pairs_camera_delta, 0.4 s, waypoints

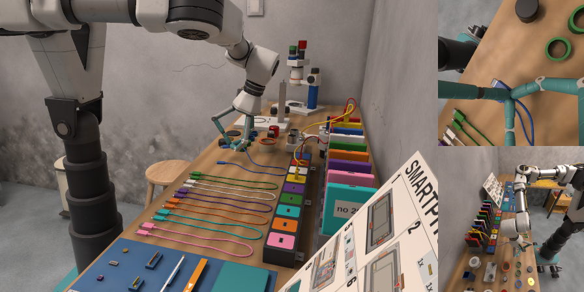R 31 19 1024, -32 85 41, 92 39 -10, 3, tips 0 -8 164, 6 2 167, -8 3 167. Base. Camera 409, -1 -93 -36

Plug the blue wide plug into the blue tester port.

position x=+0 y=-11 z=-4 rotation rx=+0.0 ry=-0.1 rz=+0.1 grip=-3 thumb thumb_x=+0 thumb_y=+1 thumb_z=+0 index index_x=-6 index_y=-2 index_z=-3 middle middle_x=+6 middle_y=-2 middle_z=-3 | base forward=+0 left=+0 turn_left=+0.0
